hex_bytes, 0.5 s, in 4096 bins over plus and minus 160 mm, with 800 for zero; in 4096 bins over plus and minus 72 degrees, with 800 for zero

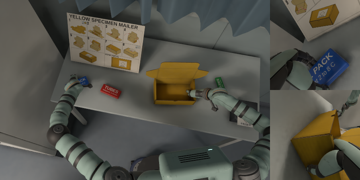R 330 1249 451, 2 88 47, -100 -2 8, 5, tips 13 31 104, 18 48 105, 4 49 103. L -330 1251 503, 0 100 0, 43 0 -90, 53, tips 12 -8 104, 18 -73 105, 3 -74 105. Base. Camera 2070, 0 94 35, 100 0 0

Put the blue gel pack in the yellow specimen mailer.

8047FE7FF800800800FFF800800800800800800800800800B8BA864B57FE7F5862876800800800800800800800800800800800800
